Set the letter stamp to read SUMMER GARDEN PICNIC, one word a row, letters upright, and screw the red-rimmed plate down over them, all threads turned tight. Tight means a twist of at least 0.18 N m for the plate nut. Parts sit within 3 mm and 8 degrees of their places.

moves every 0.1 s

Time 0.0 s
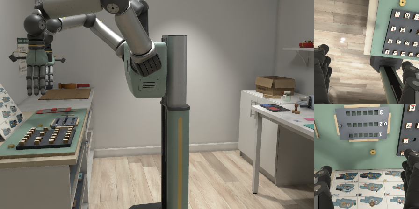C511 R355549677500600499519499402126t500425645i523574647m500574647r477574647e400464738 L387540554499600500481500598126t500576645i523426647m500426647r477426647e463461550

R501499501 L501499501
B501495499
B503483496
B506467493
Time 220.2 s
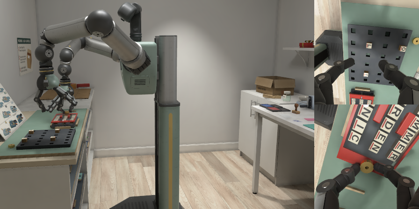C511 R369594706500600500429500430024t500479645i523604628m500521646r477604628e378496775 L384567593505600501401505484044t500531645i523397629m500470646r477398629e446481563

R501500501500446500500t500493500m500506500e502491496
R501499501500447500500t500493499i500499501m500506500r500499501
R501499500500446500500t500496499m500503500
R501499501500446500500i500499501r500499501e502491495
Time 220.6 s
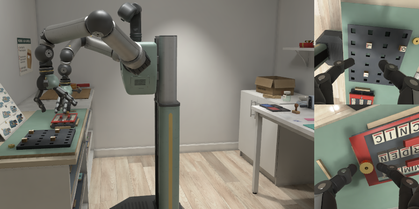C511 R369594706500600500501500400035t500473645i523603628m500526646r477603628e378492774 L384567593505600501401505484044t500531645i523397629m500470646r477398629e446481564

R500499501500446500500t500501500m500499500
R501499501500446500500
R501500501500446500500e502492495
R500499501500446500500
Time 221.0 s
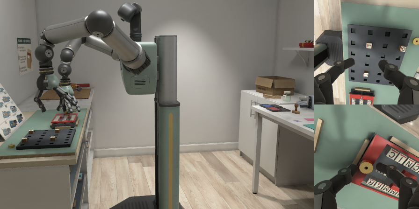C511 R369594706500600500573500432033t500474645i523603629m500525646r477603629e380488772 L384567593505600501401505484044t500531645i523397629m500470646r477398629e446481564

R501499501500446500500
R501499501500446500500e503491494
R501500501500446500500
R501499500500446500500
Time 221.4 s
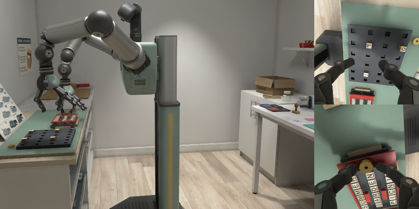C511 R369594706500600500600500506033t500474645i523603629m500525646r477603629e381484770 L384567593505600501401505484044t500531645i523397629m500470646r477398629e446481564

R501499501500447500500e503491494
R501500501500445500500
R501500501500445500500
R501499501500446500500e500499499
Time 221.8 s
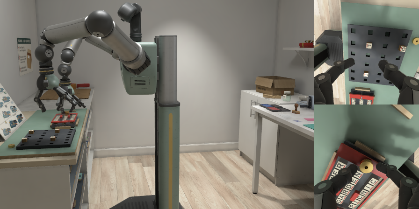C511 R369594706500600500564500577033t500474645i523603629m500525646r477603629e382480768 L384567593505600501401505484044t500531645i523397629m500470646r477398629e446481564

R501499501500446500500
R501499501500447500500
R501499501500446500500e499502501
R501499501500446500500
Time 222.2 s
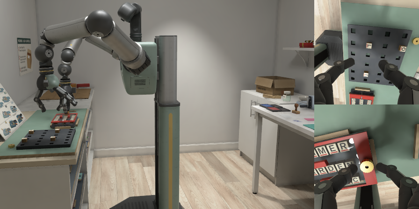C511 R369594706500600500489500599033t500474645i523603629m500525646r477603629e382480768 L384567593505600501401505484044t500531645i523397629m500470646r477398629e446481564

R501500501500446500500
R501499501500446500500e498504501
R501500501500446500500
R500500501500446500500
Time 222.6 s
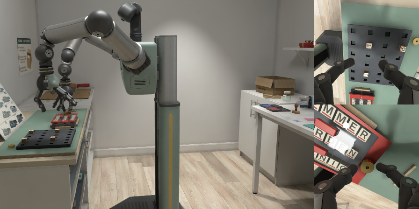C511 R369594706500600500420500561033t500474645i523603629m500525646r477603629e382480768 L384567593505600501401505484044t500531645i523397629m500470646r477398629e446481563

R500499501500449500500
R501499501500461500500
R502499501500475500500
R501499501500481500500
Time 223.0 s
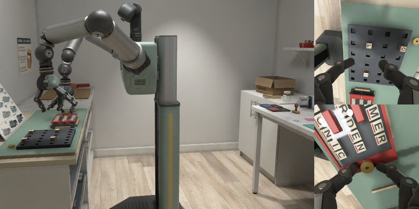C511 R369594706500600500401500513033t500474645i523603629m500525646r477603629e383478766 L384567593505600501401505484044t500531645i523397629m500470646r477398629e446481563

R501500501500482500500e502495495
R501500500500483500500e506487489
R502500500500484500500e518466468
R501499501500490500500e519467468
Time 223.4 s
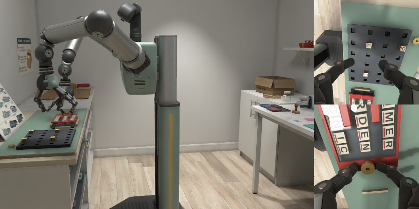C511 R369594706500600500401500488033t500474645i523603629m500525646r477603629e387470760 L384567593505600501401505484044t500531645i523397629m500470646r477398629e446481564

R500497502500496500500
hold
R499500502
hold
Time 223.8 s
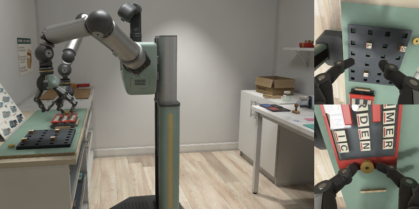C511 R369594706500600500401500487033t500474645i523603629m500525646r477603629e389466756 L384567593505600501401505484044t500531645i523397629m500470646r477398629e446481564

R500500501
R500501501e500500497
Re500500497
hold
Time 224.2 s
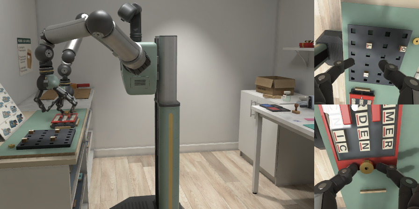C511 R369594706500600500401500487033t500474645i523603629m500525646r477603629e390466755 L384567593505600501401505484044t500531645i523397629m500470646r477398629e446481564

R500499501
hold
Rt500506500i500501499m500493500r500501499
Rm500489498
Rt500506500m500489498
Rm500489497
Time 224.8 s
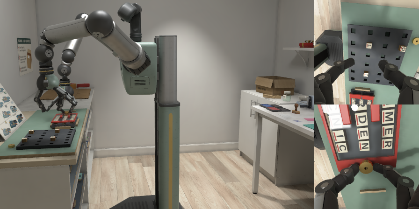C511 R368594706500600500401500487022t500478645i523604628m500518645r477604628e390466755 L384567593505600501401505484044t500531645i523397629m500470646r477398629e446481564

Rt500505500m500488497
Rt500507499m500488496
Rt500509499
Rt500511498
Rt500512496
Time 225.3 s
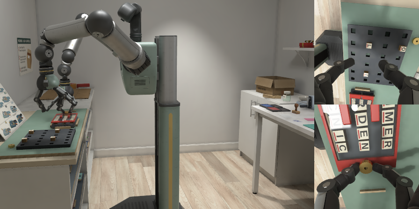C511 R369594706500600500401500487020t500479646i523604628m500517646r477604628e390466755 L384567593505600501401505484044t500531645i523397629m500470646r477398629e446481564

Rt500513495
hold
hold
R500500501500523500500e487518518
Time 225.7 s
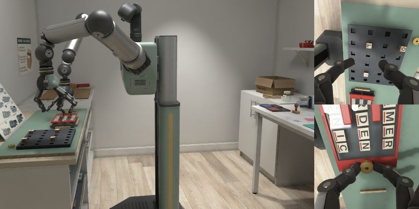C511 R369594707500600500401500487020t500481645i523604628m500518646r477604628e390466755 L384567593505600501401505484044t500531645i523397629m500470646r477398629e446481564

R500499501500545501500e478536534
R500499501499555501500e481536530
R500499501499556500500e487530520
R500499501500555500500
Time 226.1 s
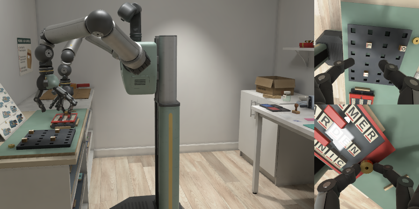C511 R369594706500600499418501557020t500481645i523604628m500518646r477604628e382480767 L384567593505600501401505484044t500531645i523397629m500470646r477398629e446481564

R500499501500555500500
R500499502500555500500
R500499502500555500500
R500499502500555500500
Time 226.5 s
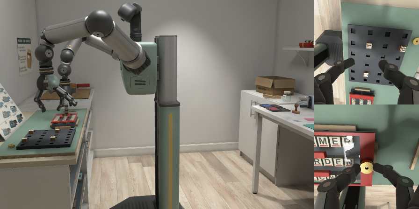C511 R369594706500600499486501599020t500481645i523604628m500518646r477604628e380485771 L384567593505600501401505484044t500531645i523397629m500470646r477398629e446481563

R500499502500554501500
R500499502500555501500e497508501
R500499502500555500500
R500499502500555500500
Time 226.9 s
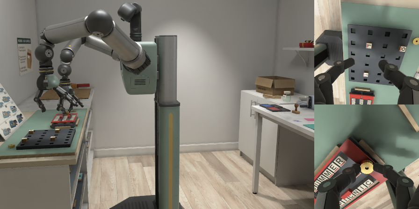C511 R369594706500600500562500579020t500481645i523604628m500518646r477604628e379489772 L384567593505600501401505484044t500531645i523397629m500470646r477398629e446480563

R500499502500555500500e499504501
R500499502500555500500
R501499502500555500500e499505501
R501499502500555500500
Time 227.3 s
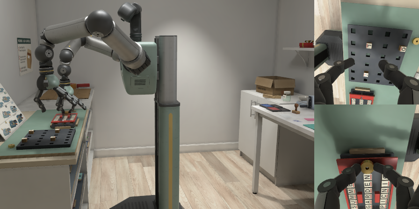C511 R369594706500600500600500509020t500481645i523604628m500519646r477604628e378492773 L384567593505600501401505484044t500531645i523397629m500470646r477398629e446481563

R501499502500555500500
R501499501500554501500e497509502
R501499501500554501500
R501499501500555500500e500498498
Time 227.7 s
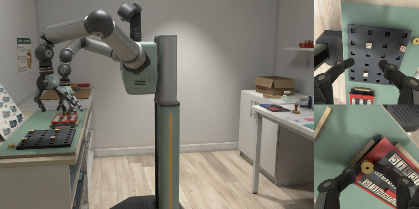C511 R369594706500600500574500433020t500482645i523604628m500519646r477604628e377496775 L384567593505600501401505484044t500531645i523397629m500470646r477398629e446480564

R501499501499555500500e502493498
R501499501500555501500
R501499501500555500500e499504500
R500499501499554500500e501496498
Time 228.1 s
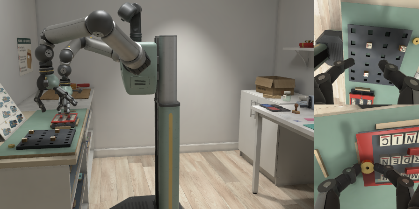C511 R369594707500600500502500400020t500482645i523604628m500519646r477604628e378495774 L384567593505600501401505484044t500531645i523397629m500470646r477398629e446481564

R500499501500555501500
R500499500500555501500
R500499500500556500500e498507502
R500499501499554500500e500502501
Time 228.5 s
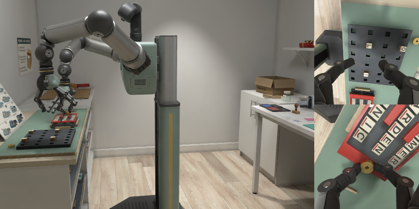C511 R369594707500600500428500431020t500482645i523604628m500519646r477604628e378496775 L384567593505600501401505484044t500531645i523397629m500470646r477398629e446481564

R500499501500550501500e501495498
R500498501500532501500
hold
R499499501
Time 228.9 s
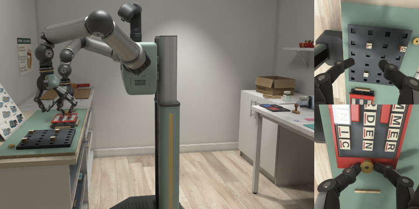C511 R369594707500600500404500473020t500481645i523604628m500519646r477604628e378495774 L384567593505600501401505484044t500531645i523397629m500470646r477398629e446481564

hold
Rt500499500m500490497
R500499501500498500500t500499500m500497499
R500499501500496500500t500501500m500501500
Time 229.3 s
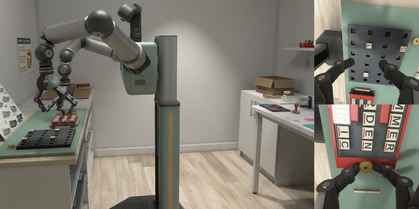C511 R369594706500600500404500471022t500479646i523604628m500518646r477604628e378495774 L384567593505600501401505484044t500531645i523397629m500470646r477398629e446481564

R501499501500494500500t500501499m500502500
R501499501500490500500m500502500
R501499501500474500500t500500499m500502500e501494498
R501499501500457500500t500498500m500503500
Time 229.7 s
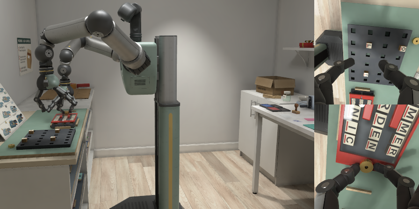C511 R369594707500600500417500445024t500479645i523604628m500521646r477604628e378494774 L384567593505600501401505484044t500531645i523397629m500470646r477398629e446481564

R501499501500450500500t500494500m500505500e502491496
R501499500500449500500t500494500i500499501m500503501r500499501
R501499500500448500500t500496500
R501499501500448499500t500499500m500501500e502491495
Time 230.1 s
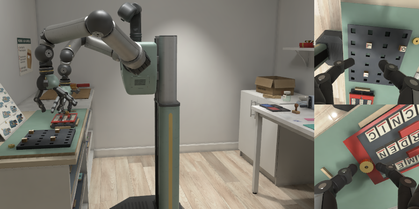C511 R369594706500600500479500402033t500473645i523603629m500524647r477603628e379490773 L384567593505600501401505484044t500531645i523397629m500470646r477398629e446481564

R501499501500449499500
R500498501500449500500
R501499501500448500500e503491495
R501499501500448500500
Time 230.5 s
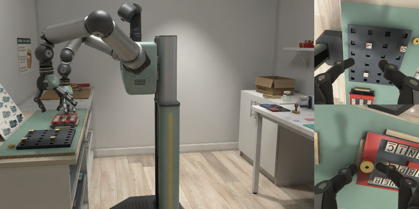C511 R369594707500600500553500415033t500474645i523603629m500524646r477603629e380486771 L384568593505600501401505484044t500531645i523397629m500470646r477398629e446481563

R501499501500449500500
R501499501500449500500e503491494
R500499501500448500500
R501499501500452500500
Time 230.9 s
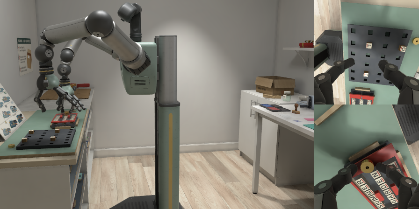C511 R368594707500600500597500476033t500474645i523603629m500525646r477603629e382482769 L384567593505600501401505484044t500531645i523397629m500470646r477398629e446481564

R501499501500470500500
hold
hold
hold
R501501501
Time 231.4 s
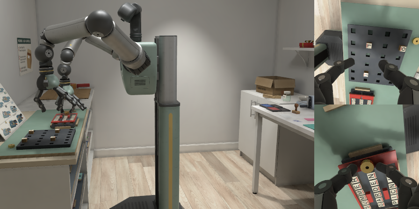C511 R369594707500600500600500493033t500474645i523603629m500525646r477603629e382481769 L384567593505600501401505484044t500531645i523397629m500470646r477398629e446481564

hold
R501501501
hold
hold
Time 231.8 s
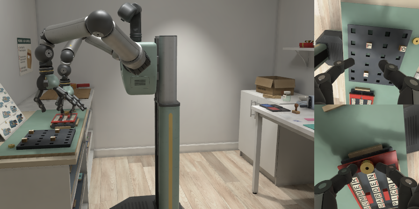C511 R369594707500600500600500493033t500474645i523603629m500525646r477603629e382482768 L384567593505600501401505484044t500531645i523397629m500470646r477398629e446481564

hold
Rt500504500m500497500
Rt500506500m500496500
Rm500496500
Rt500506500m500496500
Rt500506500m500496500
